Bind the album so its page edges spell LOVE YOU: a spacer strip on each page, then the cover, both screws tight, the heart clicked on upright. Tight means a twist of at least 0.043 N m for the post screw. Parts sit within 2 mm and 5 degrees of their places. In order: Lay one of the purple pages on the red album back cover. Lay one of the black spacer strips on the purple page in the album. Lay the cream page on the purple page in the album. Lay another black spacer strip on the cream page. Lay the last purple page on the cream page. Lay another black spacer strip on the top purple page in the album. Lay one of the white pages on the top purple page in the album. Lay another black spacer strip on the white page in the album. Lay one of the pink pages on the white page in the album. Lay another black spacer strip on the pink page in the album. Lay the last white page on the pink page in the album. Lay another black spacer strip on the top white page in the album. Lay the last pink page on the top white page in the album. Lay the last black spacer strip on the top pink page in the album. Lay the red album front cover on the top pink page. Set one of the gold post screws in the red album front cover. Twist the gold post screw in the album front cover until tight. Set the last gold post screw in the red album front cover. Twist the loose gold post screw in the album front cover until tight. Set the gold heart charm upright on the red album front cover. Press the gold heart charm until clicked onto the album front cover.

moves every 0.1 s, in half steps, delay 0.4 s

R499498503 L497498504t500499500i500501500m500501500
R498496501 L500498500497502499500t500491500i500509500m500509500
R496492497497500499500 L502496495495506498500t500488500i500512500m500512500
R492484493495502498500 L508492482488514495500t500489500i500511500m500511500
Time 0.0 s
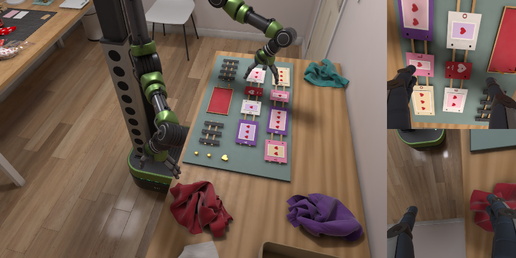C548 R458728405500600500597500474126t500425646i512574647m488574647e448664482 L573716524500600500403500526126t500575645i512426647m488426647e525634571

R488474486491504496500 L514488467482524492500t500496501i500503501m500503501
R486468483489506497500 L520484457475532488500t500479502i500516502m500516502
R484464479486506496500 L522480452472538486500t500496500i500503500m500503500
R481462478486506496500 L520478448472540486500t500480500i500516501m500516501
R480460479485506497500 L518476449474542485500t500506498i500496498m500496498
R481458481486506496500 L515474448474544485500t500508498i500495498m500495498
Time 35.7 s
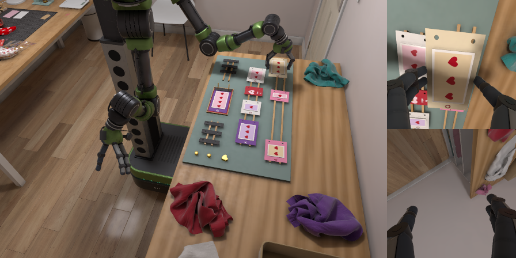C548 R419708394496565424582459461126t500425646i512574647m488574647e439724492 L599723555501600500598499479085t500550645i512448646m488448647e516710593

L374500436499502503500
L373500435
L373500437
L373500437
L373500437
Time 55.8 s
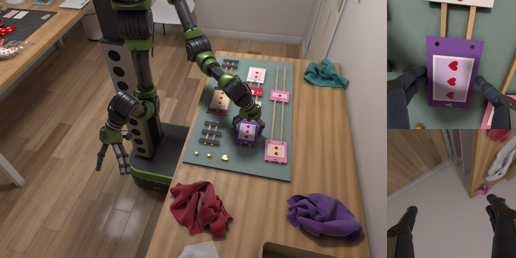C548 R419709394496565424582459461126t500425646i512574647m488574647e439724492 L551742464500600500597500475093t500554646i512443646m488444646e499689547

Li500508500
Lt500492500
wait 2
L499488503
L497470504
L498442508
L491420516
L481410540
L469412565
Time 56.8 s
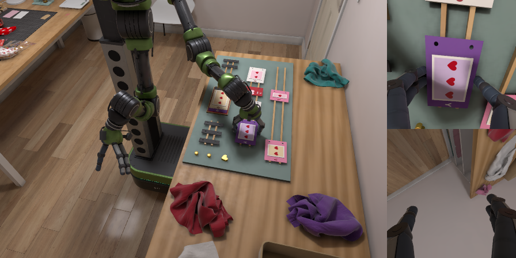C548 R419709394496565424582459461126t500425646i512574647m488574647e439724492 L551741464500600500597500475086t500550646i512447646m488447646e499689547

L458434594
L447460613
L441484626
L438494629
L439498631
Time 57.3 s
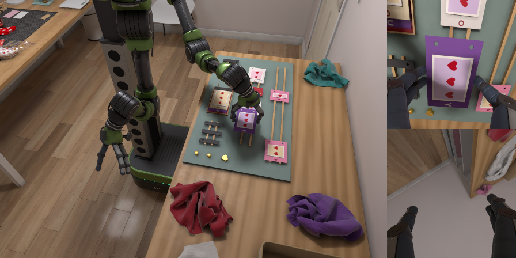C548 R419709394496565424582459461126t500425646i512574647m488574647e439724492 L548726470501600499597499475086t500550646i512448646m488448646e498692550

L441500630
L442504627
L443506622501500502500
L449516607
L458524591
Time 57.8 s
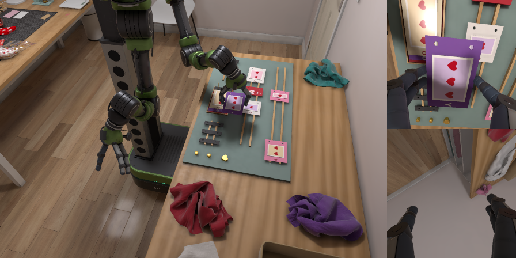C548 R419709394496565424582459461126t500425646i512574647m488574647e439724492 L537723494501600499597499475086t500550646i512448646m488448646e490709566

L471532564
L483534539
L490524519
hold
L497504504
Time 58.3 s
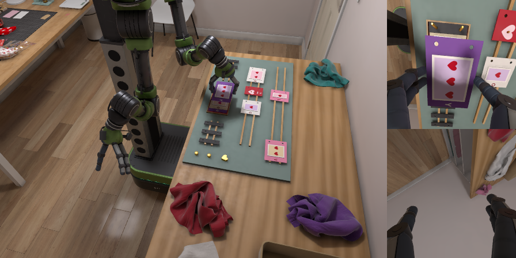C548 R419708394496565424582459461126t500425646i512574647m488574647e439724492 L527725515500600499597499475086t500550646i512448646m488448646e483719583

hold
hold
L501500511
L502502520
L503504526
L503504526
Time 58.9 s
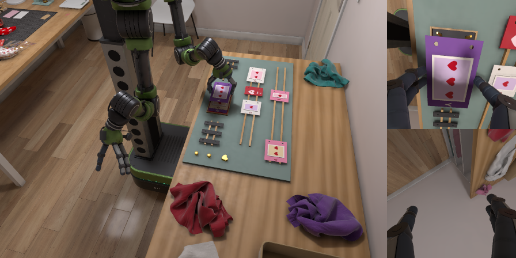C548 R419709394496565424582459461126t500425646i512574647m488574647e439724492 L526729519500600499597500475086t500550646i512448646m488448646e480722589

L503504519
L502506512500498500500
L501508506
L499510503
L498510501
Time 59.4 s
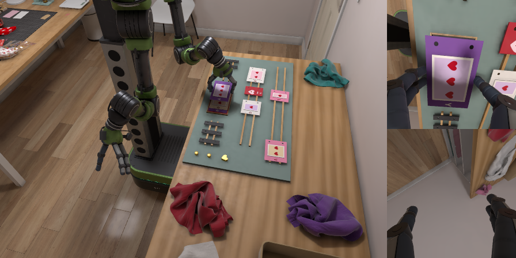C548 R419709394496565424582459461126t500425646i512574647m488574647e439724492 L526730522500600499597500475086t500550646i512448646m488448646e479722592

L496510502
hold
hold
L499500503
hold
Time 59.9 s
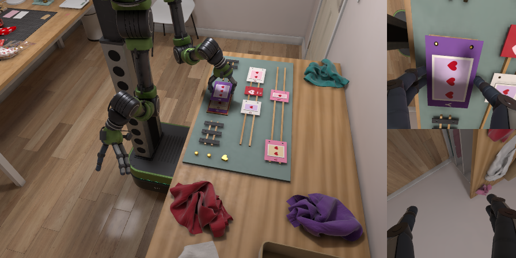C548 R419709394496565424582459461126t500425646i512574647m488574647e439724492 L527732523500600500597500476086t500550646i512448646m488448646e479723593

hold
L499506503
L499512503
L499518503
L499518503
L499520503
L499520503
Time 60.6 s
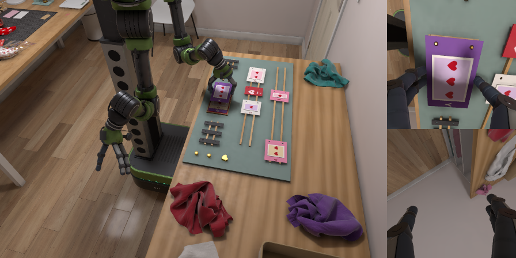C548 R419709394496565424582459461126t500425646i512574647m488574647e439724492 L526733523500600500597500476086t500550646i512448646m488448646e479723594

L498520501
L498518501t500494500i500506501m500506501
Lt500498500i500502500m500502500
L499508503t500501500i500499500m500499500
L499502503t500502500i500498500m500498500
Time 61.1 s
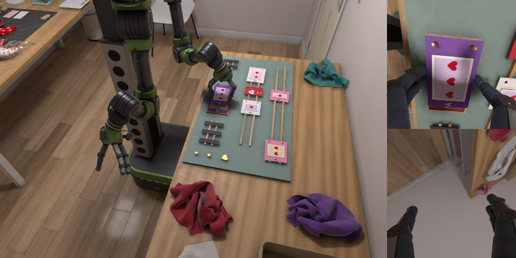C548 R419709394496565424582459461126t500425646i512574647m488574647e439724492 L527737523500600500597500476086t500550646i512448646m488448646e478723596

Lt500503500i500497500m500497500
Lt500504500i500495500m500495500
Lt500505500i500497500m500497500
hold
hold
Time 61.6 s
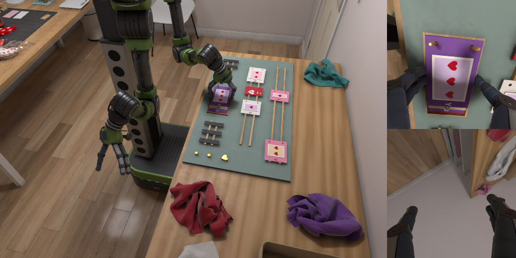C548 R419709394496565424582459461126t500425646i512574647m488574647e439724492 L527740523500600500597500476089t500552646i512446646m488446647e477724597

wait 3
L499474503
L499450503
L499422503
L496416502
L496434502
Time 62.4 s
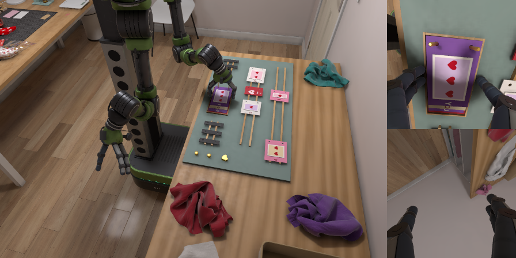C548 R419709394496565424582459461126t500425646i512574647m488574647e439724492 L527739523500600500597500476098t500557646i512443646m488443647e477724597

hold
L499484503
L499494503
hold
hold
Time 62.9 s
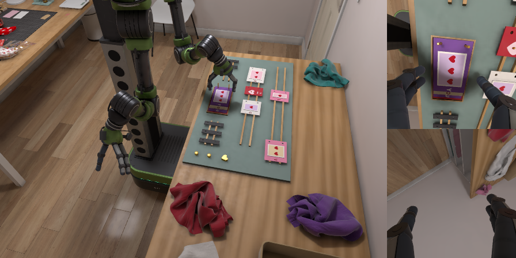C548 R419709394496565424582459461126t500425646i512574647m488574647e439724492 L526727523500600499597500476098t500557646i512443646m488443647e480722591

B500504500
B501516501
B503533502
B504547504
B505553504
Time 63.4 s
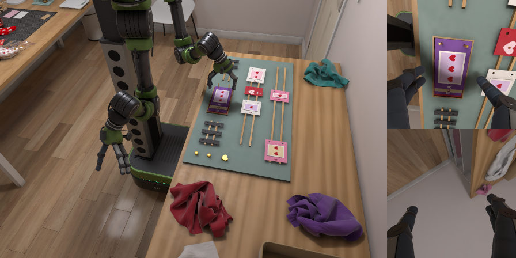C548 R419709394496565424582459461126t500425646i512574647m488574647e439724492 L526725523500600500597500476098t500557646i512443646m488443647e481722590

B504551504
B504540503
B502524502
hold
hold
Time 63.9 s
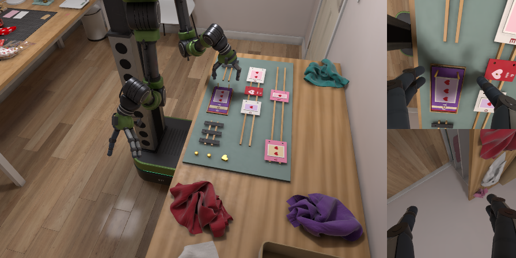C548 R428708414497565424583459462126t500425646i512574647m488574647e445725508 L534725544500600499597500477098t500557646i512443646m488443647e486722607

hold
hold
hold
hold
hold
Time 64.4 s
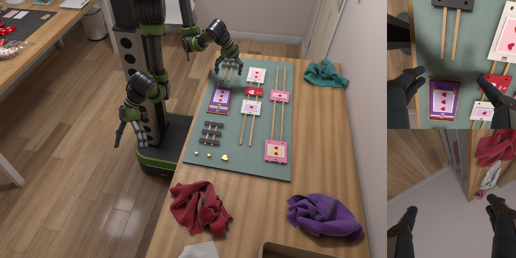C548 R431709420497565424583459462126t500425646i512574647m488574647e450724519 L536725551500600500597500477098t500557646i512443646m488443647e490722617

hold
hold
hold
hold
hold
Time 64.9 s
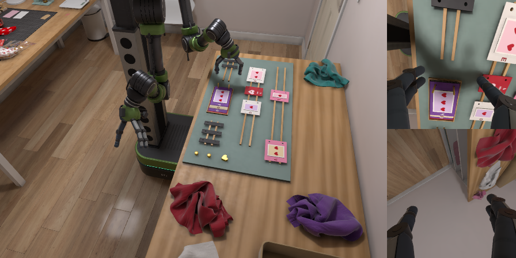C548 R431708421497565424583459462126t500425646i512574647m488574647e450724519 L537725552500600499597500477098t500557646i512443646m488443647e490722618

hold
L502494521t500502500i500499500m500499500
L506488546
L512488584
L517490615500502500500
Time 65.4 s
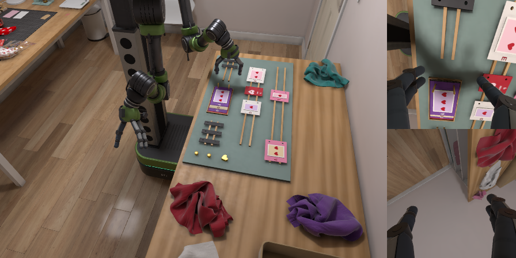C548 R431708421497565424583459462126t500425646i512574647m488574647e449724519 L537725551500600500597500477098t500557646i512443646m488443647e490722617

L521500636
L521508640
L521520627
L517530606502502499500
L511536573
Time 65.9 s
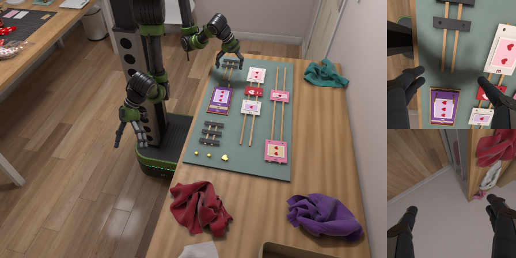C548 R431709421497565424583459462126t500425646i512574647m488574647e449724519 L539724564500600499597500477100t500559646i512442646m488442647e489723623

L504538546
L500528522
L499516512
hold
hold
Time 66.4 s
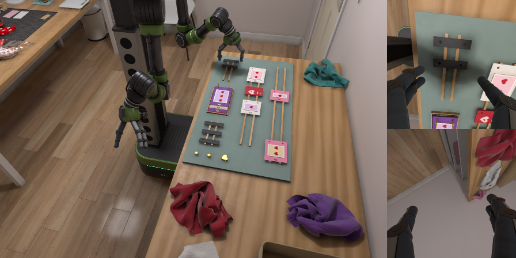C548 R431709421497565424583459462126t500425646i512574647m488574647e449724519 L543729586500600500597500476100t500559646i512442646m488442647e481726639

hold
L496512502
L496526500
L496538500
L496542500
L496540502
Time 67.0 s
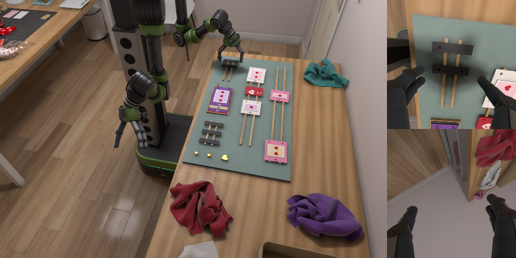C548 R431709421497565424583459462126t500425646i512574647m488574647e449724519 L543731587500600500597500476100t500559646i512442646m488442647e478726643

L496536502
L499526503
L499518503
hold
hold
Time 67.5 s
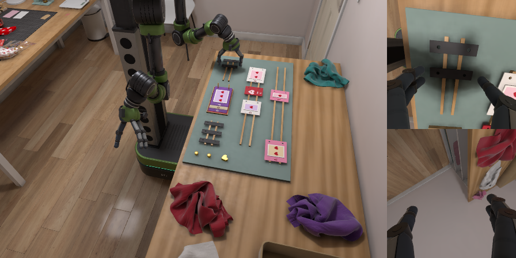C548 R431709421497565424583459462126t500425646i512574647m488574647e449724519 L542738587500600500597500476100t500559646i512442646m488442647e475726646

hold
Lt500497500i500505500m500504500
Lt500490500m500505500
Li500506500
Lt500496499i500506500m500506500
Lt500497499i500506500m500506500
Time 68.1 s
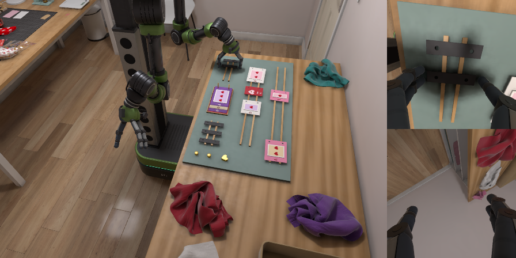C548 R431709421497565424583459462126t500425646i512574647m488574647e449724519 L542742587500600500597500476100t500559646i512442646m488442647e474726647

Lt500501500i500501500
Lt500497501i500502501m500502501
Lt500493501i500505501m500504501
Lt500489500i500508501m500506501
Lt500489500m500507501
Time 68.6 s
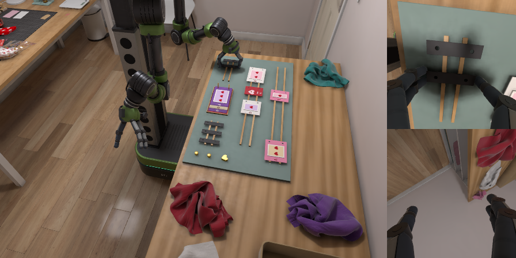C548 R431709421497565424583459462126t500425646i512574647m488574647e449724519 L542742587500600500597500476088t500552645i512447646m488447646e474726648

Li500509501m500508501
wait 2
L498486501m500508500
L498468501
L497436495
L493414483
L487408453
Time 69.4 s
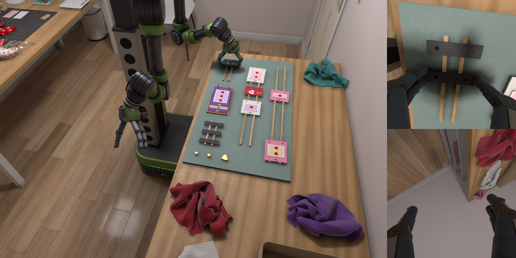C548 R431709421497565424583459462126t500425646i512574647m488574647e449724519 L542742587500600500597500476085t500550645i512447647m488447647e474726647

L479418421
L471444389
L466468371
L462486362
L462494359498498501500
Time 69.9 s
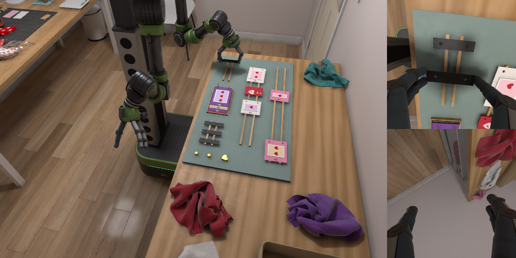C548 R431708421497565424583459462126t500425646i512574647m488574647e449724519 L542730585500600500597500476085t500550645i512448647m488448646e479726641

L461498360
L462502364
L465510378
L471518398
L481528429
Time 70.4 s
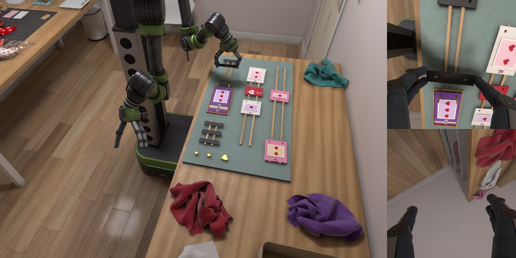C548 R431709421497565424583459462126t500425646i512574647m488574647e449724519 L536723560500600501597500476085t500550645i512448647m488448646e488723622

L487532457
L494524480
hold
hold
L498500501500500500500
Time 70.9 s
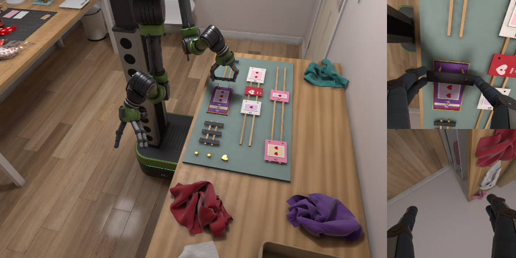C548 R431709421497565424583459462126t500425646i512574647m488574647e449724519 L530726536500600500597500477085t500550645i512448647m488448646e489718608

hold
hold
L501500511
L503502519
L504506525500498500500
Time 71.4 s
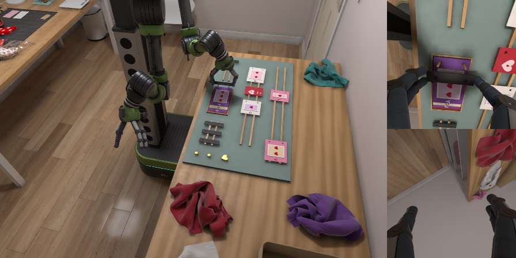C548 R431709421497565424583459462126t500425646i512574647m488574647e449724519 L529729533500600500597500477085t500550645i512448647m488448646e489718607

L504508525
L503510519
L501510511501500502500
L499508507
L499508503
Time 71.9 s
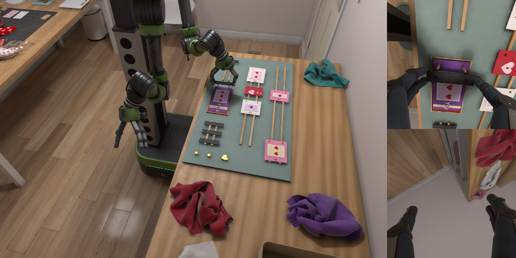C548 R431709421497565424583459462126t500425646i512574647m488574647e449724519 L529729535500600500597500477085t500550645i512448647m488448646e489719609

L499510503
L499510503
hold
hold
hold
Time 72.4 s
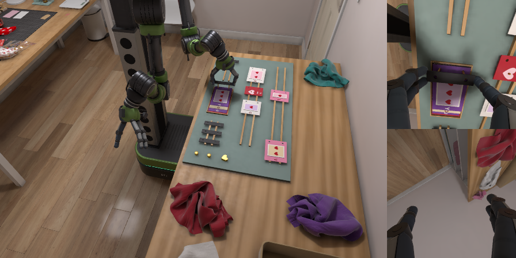C548 R431709421497565424583459462126t500425646i512574647m488574647e449724519 L530731537499600501597501477085t500550645i512448647m488448646e489720611

hold
L498506501
L498512501
L499516503
L499518503
L499518503
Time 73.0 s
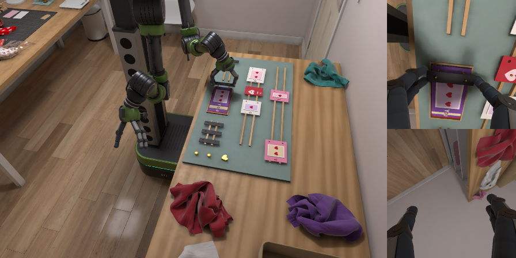C548 R431709421497565424583459462126t500425646i512574647m488574647e449724519 L530733537499600501597501477085t500550645i512448647m488448646e489720611

L499518503
L499518503
L499518503t500493500i500506500m500506500
Lt500498500i500502500m500502500
L498508501t500501500i500499500m500499500
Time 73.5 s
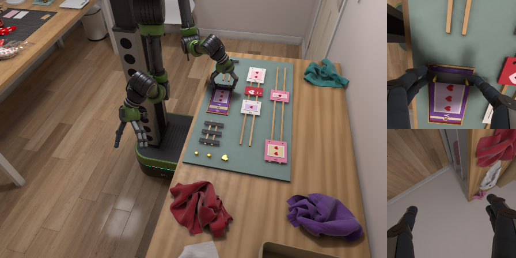C548 R431709421497565424583459462126t500425646i512574647m488574647e449724519 L530736537499600501597501477085t500550645i512448647m488448646e488720613

L498502501t500502500i500498500m500498500
Lt500503500i500497500m500497500
Lt500504500i500496500m500496500
Lt500506500i500496500
Li500499500m500499500
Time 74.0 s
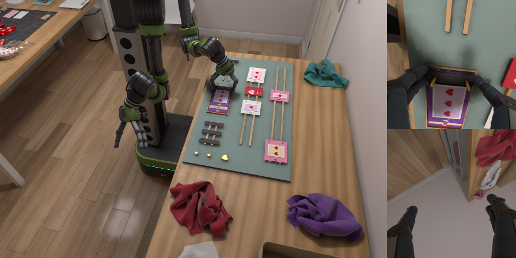C548 R431709421497565424583459462126t500425646i512574647m488574647e449724519 L530739537499600501597501477088t500552645i512447647m488446646e488721614

hold
Lt500501500
hold
hold
hold
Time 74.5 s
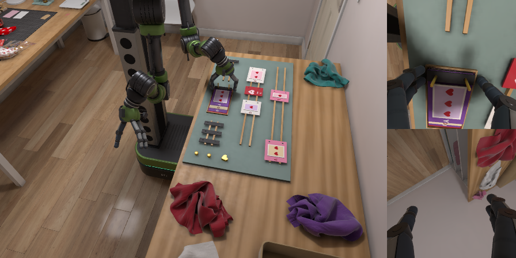C548 R431709421497565424583459462126t500425646i512574647m488574647e449724519 L530739537499600501597501477098t500558645i512443647m488443646e488721614

hold
L499478503t500501500i500498500m500498500
L500454504
L512426510t500501500
L526414520
L558424537500502500500
L585444555
L607468570499504498500
L617484576
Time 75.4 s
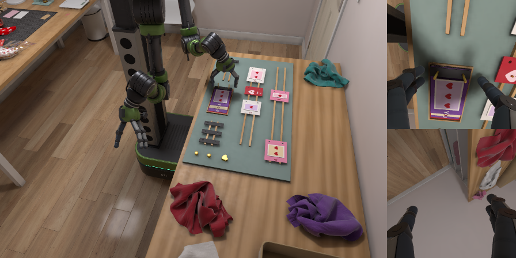C548 R431709421497565424583459462126t500425646i512574647m488574647e449724519 L531732538499600500597501477100t500559645i512442647m488442646e488720612

L620494577499504498500
L620498577
L619504576
L615512573501502497500
L600524565
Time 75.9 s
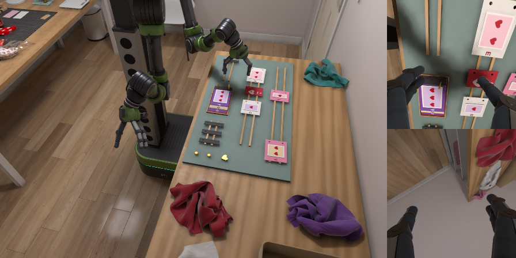C548 R431709421497565424583459462126t500425646i512574647m488574647e449724519 L549723549499600500597501475100t500559645i512442647m488441646e496719612

L581534555501504497500
L554540537
L530538523
L513526511
L505514506
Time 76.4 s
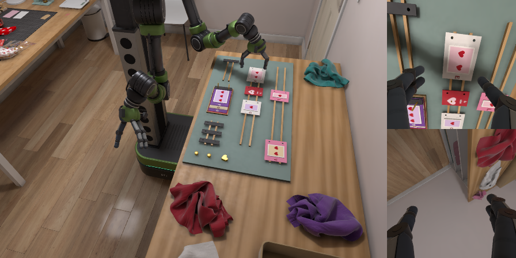C548 R431709421497565424583459462126t500425646i512574647m488574647e449724519 L572725562499600500596501474100t500559645i512442647m488441646e504718616

hold
hold
hold
L496512500
L492526497498502501500
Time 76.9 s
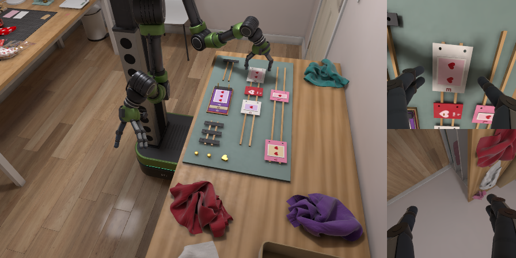C548 R431709421497565424583459462126t500425646i512574647m488574647e449724519 L578731566500600501596500472100t500559645i512442647m488441646e505719620

L491538496
L492542497
L495538498
L496534502
L498526501
L499518503
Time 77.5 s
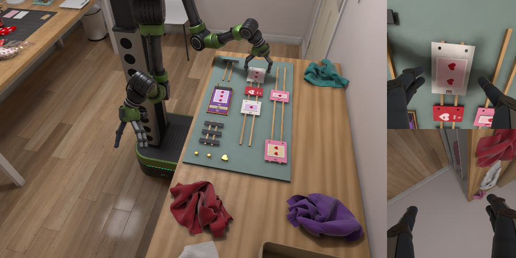C548 R431709421497565424583459462126t500425646i512574647m488574647e449724519 L577735566500600500596500472100t500559645i512442647m488441646e503720621

hold
hold
hold
Lt500495500i500508500m500509500
Li500511500m500511500
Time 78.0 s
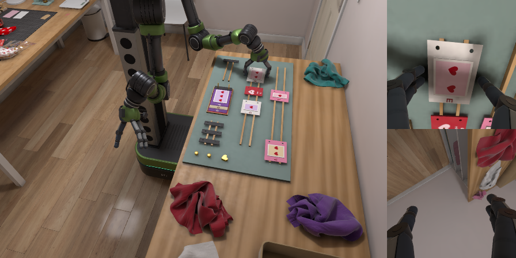C548 R431709421497565424583459462126t500425646i512574647m488574647e449724519 L577741565500600500596500472100t500559645i512442647m488441646e501721623

Lt500495500m500505500
Lt500495500i500505500m500505500
Lt500495500i500504500
Lt500497500i500503500
Lt500494501i500506501m500506501
Lt500491501i500508501m500509501
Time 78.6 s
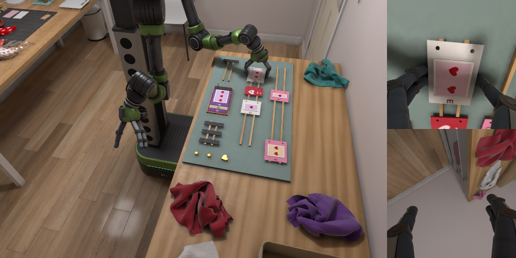C548 R431709421497565424583459462126t500425646i512574647m488574647e449724519 L577742565499600500596501472089t500555645i512448646m488449646e501721623

hold
Lt500491500i500509500m500510500
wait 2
L499484503
L498466501
L494434497
L482412487
L458406468500498500500
L433414445
L409442426
